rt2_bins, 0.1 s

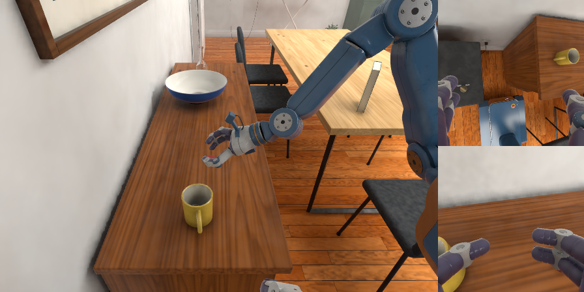R 633 -334 117, 85 -16 -50, -17 -99 4, 47, tips 0 -33 133, 12 31 131, -12 31 131. L 564 208 327, 29 -33 -90, -12 -95 30, 126, tips 0 75 145, 12 -74 147, -12 -74 147. Camera 601 225 558, -1 -80 -60, -100 0 0

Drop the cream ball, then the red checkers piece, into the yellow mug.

0 127 119 123 126 131 124 159 128 131 124 128 128 128 128 128 128 128 128 128 128 128 128 0 128 128 128 128 128 128 128 128 128
